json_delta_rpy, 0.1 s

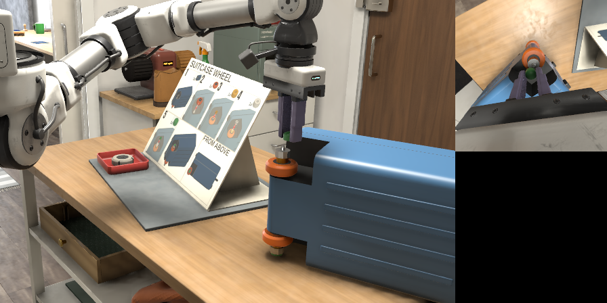R 681 -146 244, 0 0 -100, 11 99 0, 21. Camera 17 -795 519, 59 74 -32, 78 -62 2

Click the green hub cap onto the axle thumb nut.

{"arm": {"position": {"x": -2.1, "y": 2.3, "z": -2.4}, "grip": 0.00}}
